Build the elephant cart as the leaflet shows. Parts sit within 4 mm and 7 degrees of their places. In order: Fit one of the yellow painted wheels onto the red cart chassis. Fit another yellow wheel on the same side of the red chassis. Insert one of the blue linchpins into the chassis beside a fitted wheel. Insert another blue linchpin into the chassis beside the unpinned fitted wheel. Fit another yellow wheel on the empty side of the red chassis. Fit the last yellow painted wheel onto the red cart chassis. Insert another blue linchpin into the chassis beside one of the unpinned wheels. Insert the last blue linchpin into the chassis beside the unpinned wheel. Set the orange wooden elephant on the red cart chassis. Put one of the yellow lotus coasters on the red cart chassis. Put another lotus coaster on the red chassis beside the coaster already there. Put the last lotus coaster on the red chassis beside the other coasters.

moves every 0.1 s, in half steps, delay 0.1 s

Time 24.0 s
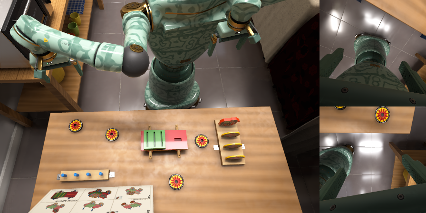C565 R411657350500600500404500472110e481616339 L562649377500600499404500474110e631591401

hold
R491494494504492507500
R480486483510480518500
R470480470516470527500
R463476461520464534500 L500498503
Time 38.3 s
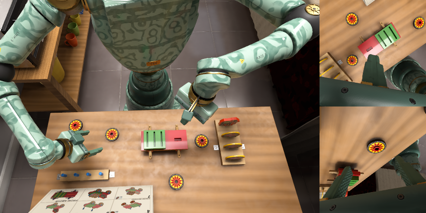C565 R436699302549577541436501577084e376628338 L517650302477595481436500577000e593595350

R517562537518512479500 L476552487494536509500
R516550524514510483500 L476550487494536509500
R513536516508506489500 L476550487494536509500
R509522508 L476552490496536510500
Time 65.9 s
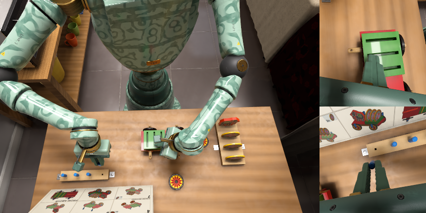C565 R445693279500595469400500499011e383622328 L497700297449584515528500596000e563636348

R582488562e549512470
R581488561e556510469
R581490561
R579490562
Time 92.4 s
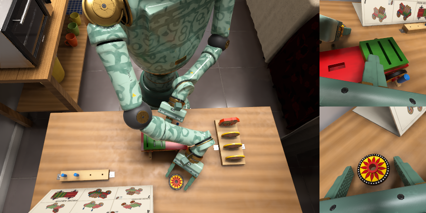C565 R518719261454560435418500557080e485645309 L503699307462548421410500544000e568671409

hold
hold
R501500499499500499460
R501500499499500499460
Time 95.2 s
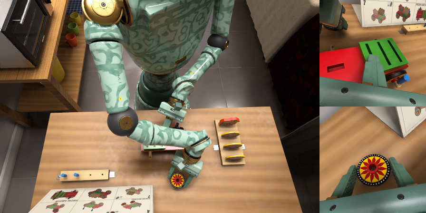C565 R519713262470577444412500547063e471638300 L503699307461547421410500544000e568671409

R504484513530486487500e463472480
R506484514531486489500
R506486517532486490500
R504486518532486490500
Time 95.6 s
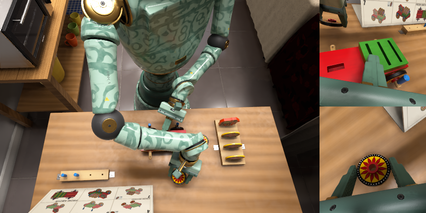C565 R520710266484591461407500537063e462632296 L503699307461547421410500544000e568671409

R504486521532486490500
R504486521532486490500
R503486523533486493500
R504488524533486493500
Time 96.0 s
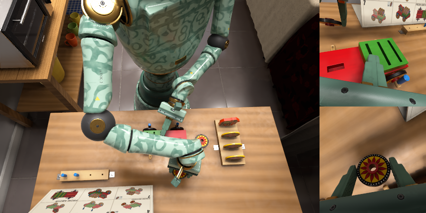C565 R522706271496599486403500525063e456629294 L503699307461547421410500544000e568671409

R503490525533486493500
R503494525533486496500
R503502525534486497500
R501510521534486497500
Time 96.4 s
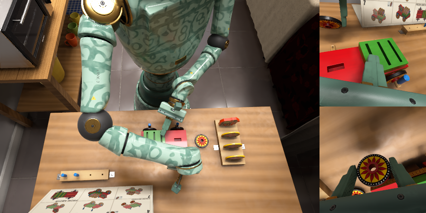C565 R523704277501599510401500514063e457629294 L503699307461547421410500544000e568671409

R501516516533486498500
R501518510531486500500
R500518506531486500500
R500518503528488500500
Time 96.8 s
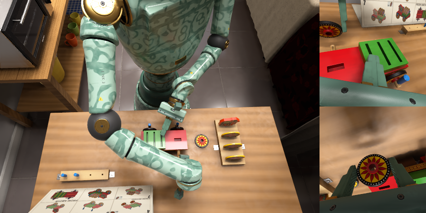C565 R523707280500594535400499503063e465632296 L503699307461547421410500544000e568671409

R500518500520492500500
R499520499511494500500
R499518499506496500500
R500514497
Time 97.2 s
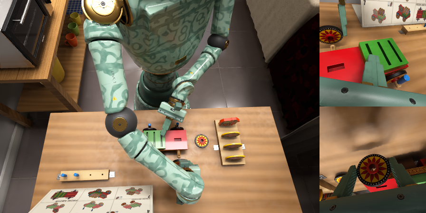C565 R523711280499588548400500497063e474635299 L503699307461547421410500544000e568671409

hold
hold
R499500499
hold
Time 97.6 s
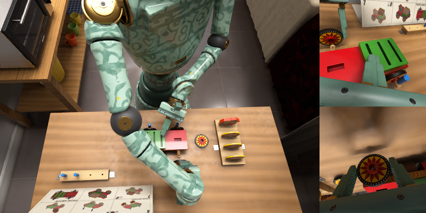C565 R523713280498588548400500497063e475635299 L503699307461547421410500544000e568671409

hold
hold
hold
hold
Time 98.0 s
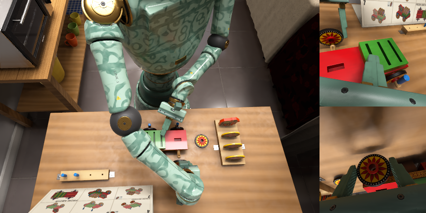C565 R523713280498588548400500497063e475635299 L503699307461547421410500544000e568671409

R500508506503502500500
R499514513
R499510513506502500500
R499504510510500501500
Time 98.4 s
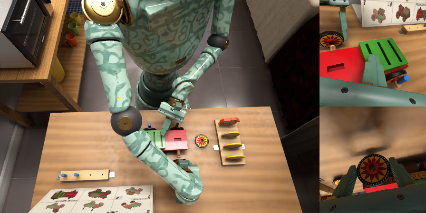C565 R523714282499587549400500498063e475636300 L503699307461547421410500544000e568671409

R499502513511500500500
R500502514511500500500
R499502516510500501500
R499502518507500501500
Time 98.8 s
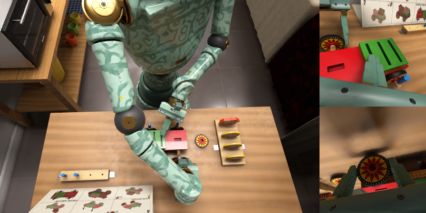C565 R523715285499583556400500498063e479637301 L503699307461547421410500544000e568671409

R500500520
R499500521
R499500521
R497500520
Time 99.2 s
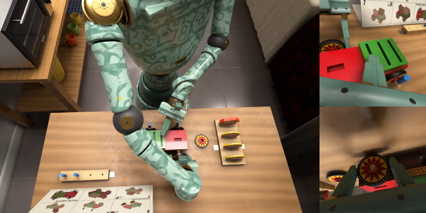C565 R523715289498582558400500498063e474639301 L503699307461547421410500544000e568671409

R499500513
hold
hold
hold
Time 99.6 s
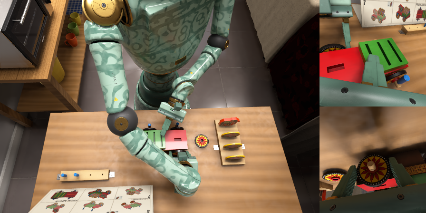C565 R522715291498581558400500498063e472639301 L503699307461547421410500544000e568671409

hold
hold
R500500500500500500517
hold
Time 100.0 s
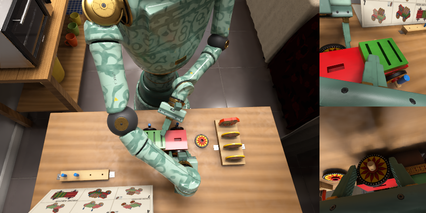C565 R522715291498582558400500498068e472639301 L503699307461547421410500544000e568671409

hold
hold
R501494496 L504514504
R501478487 L506494511
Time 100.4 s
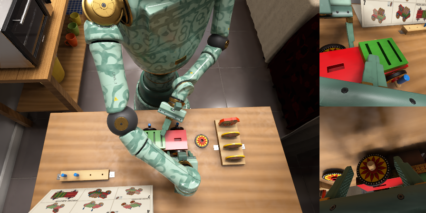C565 R522715292498582558400500498080e472639300 L503699307461547421410500544000e568671409

R500460477 L510470516
R500450475 L514440514
R500440477 L530440518504500499500
R501426484 L559458525506500497500e559490511
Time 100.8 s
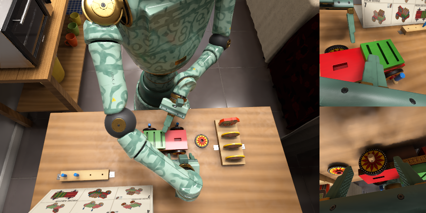C565 R522706287499582558400500498080e470633297 L506691310462550422410500544000e573671411

R500418492 L585478531507500496500
R500416497 L596486534508500497500
R499426501 L595488532508500497500
R499442501 L595490532508500494500
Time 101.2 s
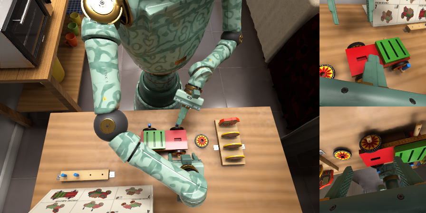C565 R523688285499582557400500498080e464625293 L525686316463555425410500544000e590667416

R500462500 L598490532508500494500
R501484501 L598490532508500497500
L596490534508500497500
L596490534508500497500
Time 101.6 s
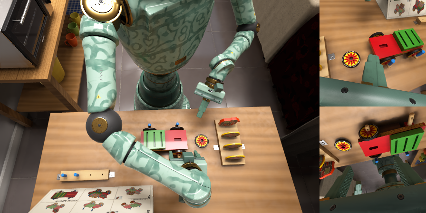C565 R523681285499582558400500498080e463622292 L543685322465560428410500544000e603661422

L596490534510500496500
L596490534508500494500
L595488532507500496500
L588490531508500497500
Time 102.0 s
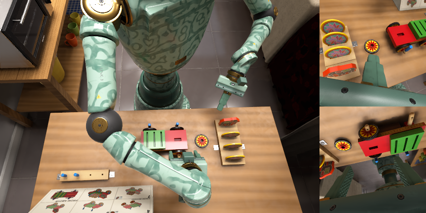C565 R523681285499581558400500498080e463623292 L567682330468566433410500544000e621646433

L579492528508500497500
L558494521506500497500
L537496514
R499498501 L516498507
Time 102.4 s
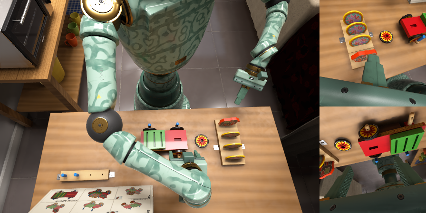C565 R523681285499581558400500498080e463623292 L583680335469570436410500544000e627637439

hold
hold
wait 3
L497500500
hold
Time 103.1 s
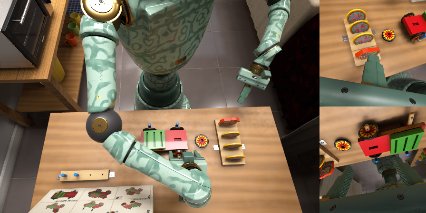C565 R523681285499581558400500498080e463622292 L584680336469570436410500544000e627637439

hold
hold
B497496500
B491487499
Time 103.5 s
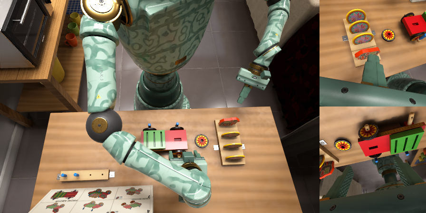C565 R522681285498581558400500498080e462622292 L583681336469570436410500544000e626637439

B485478499
B482475499
B483477499
B489484499
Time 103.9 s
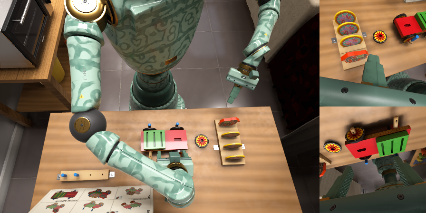C565 R508681285499581558400500498080e450622292 L570680335469570436410500544000e614637439

hold
hold
hold
hold
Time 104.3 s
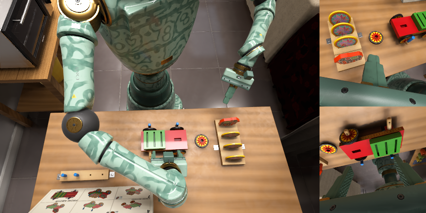C565 R508681285499581558400500498080e448623292 L569681335469570436410500544000e612637439

hold
hold
hold
hold
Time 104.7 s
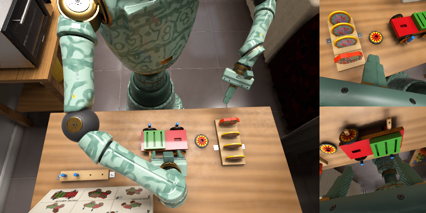C565 R507681285499581558400500498080e448622292 L569681335469570436410500544000e612637439

hold
R511506508490500499504 L525498503500500500540
R524512518480502500500 L552500504500500500540
R534518525473502499500 L561500504500500500540
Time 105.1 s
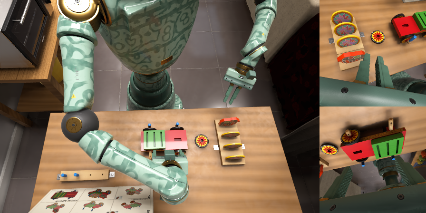C565 R510683287499585552400500499084e447623292 L574680336469570436410500544039e614634440

R541522530467502499500 L554498503500500500520
R544522530465504499500 L530498501
R543522528465504499500
R544522530465502499500
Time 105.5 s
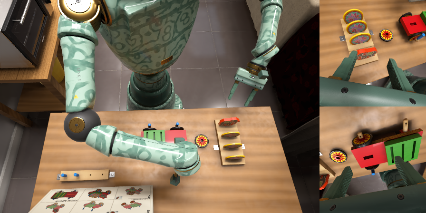C565 R518687292500595532400499501084e448625293 L581680336469570436410500544059e615631442

R544520530465502499500 L500498500
R545518531465502499500
R543518528465504499500
R543520528465504499500
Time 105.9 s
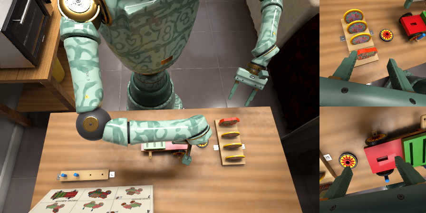C565 R529692299500600502400500503084e458627295 L582680336469570436410500544059e615631442

R543520528466502500500 L499500501
R543520528466502500500
R543520528463502500500
R541522527463502500500
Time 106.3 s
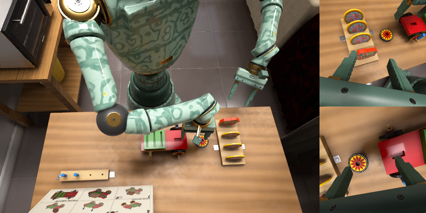C565 R539697305499597475400500505084e471629300 L581680336469570436410500544059e615631442

R540524525465502502500
R537530523465502502500
R534532520466502500500
R525530511472502500500
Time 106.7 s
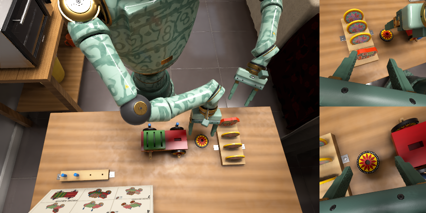C565 R547704310496587451400500507084e485634310 L581680336469570436410500544059e615631442

R514528503477502500500
R504524499487500501500
R500518497
R499510499499500499500
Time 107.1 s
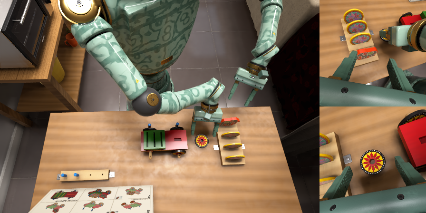C565 R549709310495581441400500508084e490637316 L581680336469570436410500544059e615631442

hold
hold
hold
R500506497493500501500
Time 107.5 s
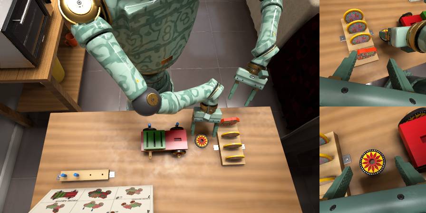C565 R549710310495581441400500508084e490638316 L581680336469570436410500544059e615631442

R503516494487500501496
R503524492480500500500
R503528489473500502500
R501528484473500502500
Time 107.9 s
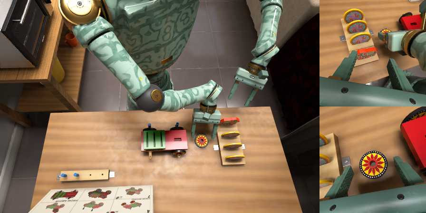C565 R550715308494571430400500508080e493641324 L581680336469570436410500544059e615631442

R500524483475500500500e507532547
R500518486480500500500e502530541
R497512492487498501500e502520530
R499506496492498500500e501510516
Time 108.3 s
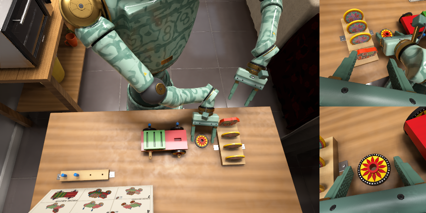C565 R550719305493560420400500508080e495647332 L581680336469570436410500544059e615631442

hold
R500500500500500500500
R500498500500500500460 L500498500
R499498501500500500460
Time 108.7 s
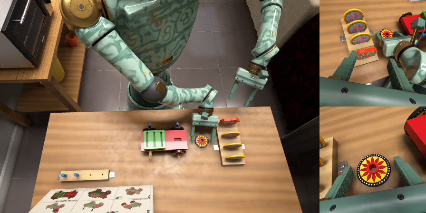C565 R550719304493558419400500508063e495647333 L581680336469570436410500544059e615631442

R499500501500500500460
R500500500500500500490
R500498500500500500490
R500498500500500500490
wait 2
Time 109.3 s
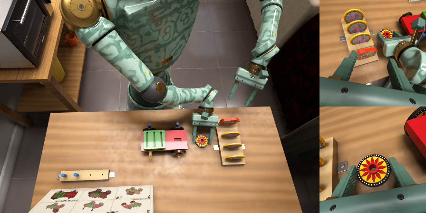C565 R550719304493558419400500508063e495647333 L581680336469570436410500544059e615631442

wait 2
R499500501 L476500493499498501460
L448502485497496500460
L431504479497494500460
L446502483499494501480
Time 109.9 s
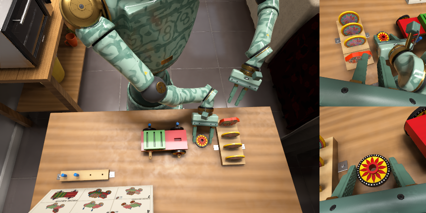C565 R550719305493558419400500508063e495647333 L572681333470569434409500542000e612636438

L473500493
L494498500
hold
hold
